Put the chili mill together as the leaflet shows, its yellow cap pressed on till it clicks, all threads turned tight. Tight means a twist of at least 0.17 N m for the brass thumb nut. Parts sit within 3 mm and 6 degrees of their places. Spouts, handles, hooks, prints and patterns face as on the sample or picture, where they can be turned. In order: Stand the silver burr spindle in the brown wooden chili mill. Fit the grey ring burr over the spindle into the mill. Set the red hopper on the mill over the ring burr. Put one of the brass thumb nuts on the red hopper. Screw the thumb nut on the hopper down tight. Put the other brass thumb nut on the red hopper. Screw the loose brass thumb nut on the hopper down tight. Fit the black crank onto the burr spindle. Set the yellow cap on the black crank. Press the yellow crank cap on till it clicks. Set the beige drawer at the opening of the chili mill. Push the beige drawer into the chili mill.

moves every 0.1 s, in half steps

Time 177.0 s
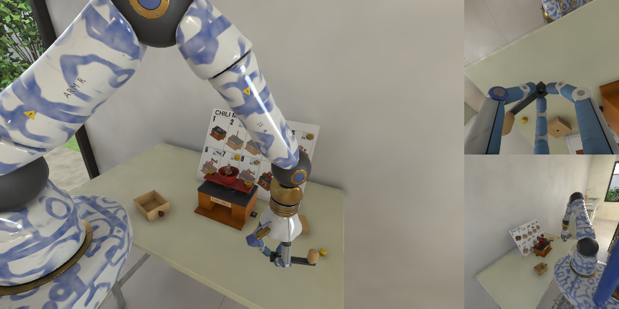C528 R533611338501600501484499599020t500481645i515508644m485509645e480489326

R467436572500510498500
R464442578500512498500
R462444580500514498500
R462446578502512498500
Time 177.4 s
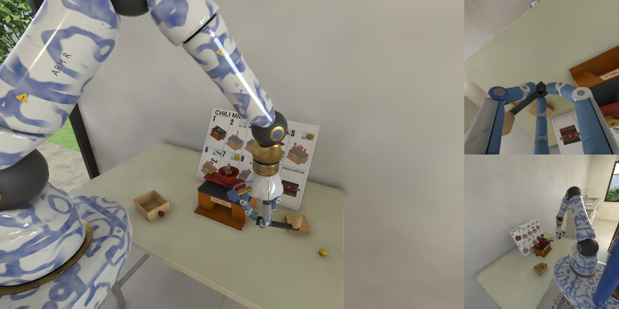C528 R525598355503600501494500600020t500481645i515508644m485509645e468480334

R464446580502512498500
R464446580500514498500
R462446580500514498500
R464446578502514498500
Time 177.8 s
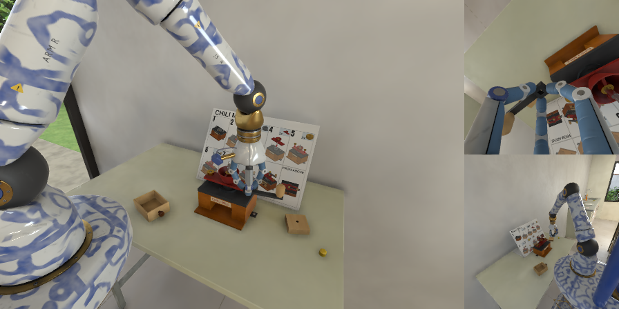C528 R516586373505600501504499600020t500481645i515508644m485509645e458474340

R464446580502512498500
R464446580502512498500
R464450580502512498500
R464460576500510498500
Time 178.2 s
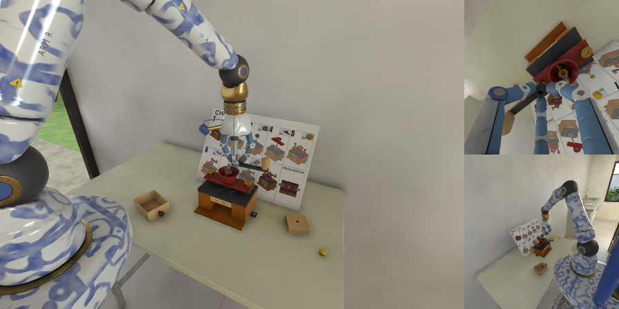C528 R508575390507600501513498599020t500481645i515508644m485509645e450472344

R469486567500506498500
R477512552502504498500
R488526529
R495530511
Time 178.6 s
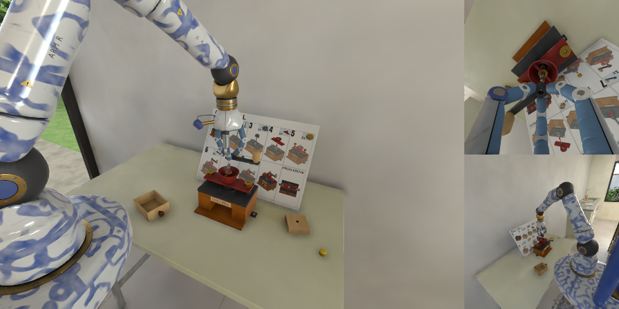C528 R504577399508600502516497599020t500481645i515508644m485509645e448473349

R498520500500500500500
hold
hold
hold
R500500500500502500500
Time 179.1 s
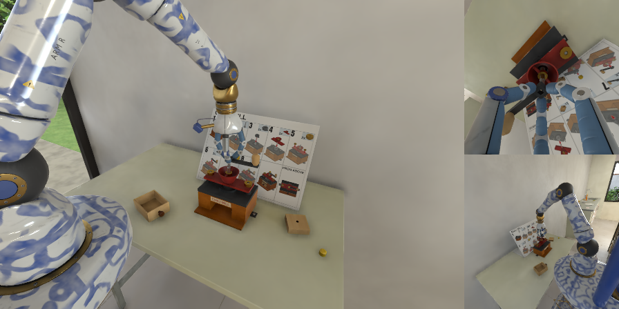C528 R504579399508600502516497599020t500481645i515508644m485509645e449474350

R502500502498508502500
R502500502497514506500
R502502502497516506500
R502502500495516505500
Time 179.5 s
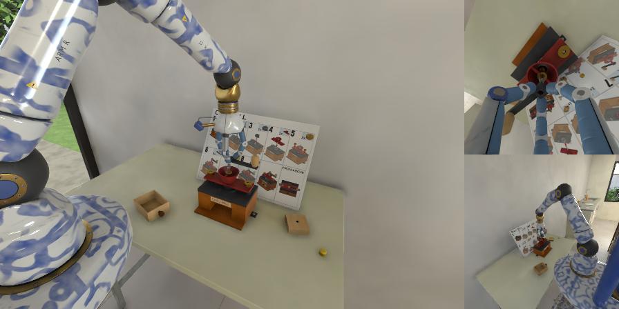C528 R504580400504600499525500597020t500481645i515508644m485509645e450475351

R500504502
R500508502
R500510500
R500508500
